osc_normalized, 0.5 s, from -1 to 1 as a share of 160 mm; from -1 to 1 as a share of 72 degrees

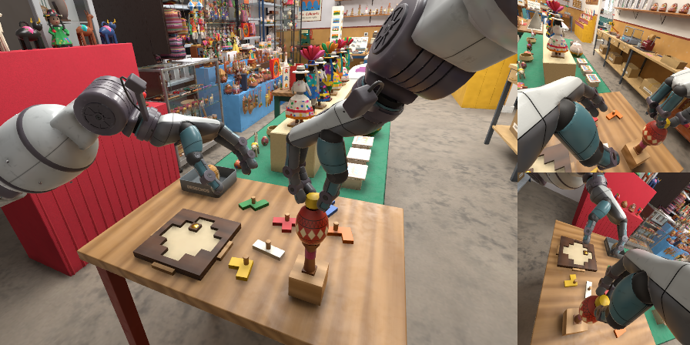R 652 -232 224, 0 -1 -100, 41 91 -1, 18, tips 22 38 153, 34 76 154, 9 77 154. L 665 -60 221, -6 -70 -71, -100 8 0, 78, tips 22 -8 154, 34 -107 155, 9 -107 155. Base. Camera 275 -347 470, 77 45 -46, 48 -87 -4

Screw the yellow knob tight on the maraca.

[0.000, 0.000, 0.000, 0.001, -0.001, -0.006, 0.94, 0.000, 0.000, 0.000, 0.000, 0.000, 0.000, 0.000, 0.000, 0.000, 0.000, 0.000, 0.000, 0.000, 0.000, 0.000, -0.32, 0.000, 0.000, 0.000, 0.000, 0.000, 0.000, 0.000, 0.000, 0.000, 0.000, 0.000, 0.000]
